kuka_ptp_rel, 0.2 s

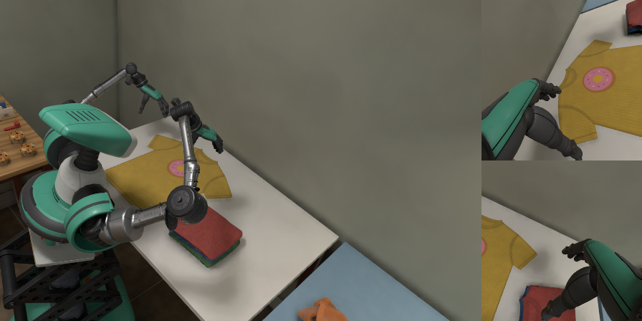R joints 140 32 -82 100 -91 97 -112, 500 -43 323, 0 0 -100, 100 0 0, 96, tips 15 -12 123, 21 106 124, 4 106 125, -13 107 122, -28 104 102. L joints 35 75 15 96 103 -93 -19, 478 424 193, -4 -16 -99, -83 55 -5, 96, tips 15 12 123, 21 -106 124, 4 -106 125, -13 -107 122, -28 -104 102. Torso joints 141. Base. Camera -71 -1031 1197, 48 63 -61, 86 -48 18

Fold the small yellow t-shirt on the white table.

R: PTP_REL {A1 -0.05, A2 0.04, A3 -0.03, A4 0.07, A5 -0.02, A6 -0.04, A7 0.03}
L: PTP_REL {A1 10.17, A2 -1.35, A3 -11.59, A4 -2.68, A5 1.22, A6 0.66, A7 -5.35}
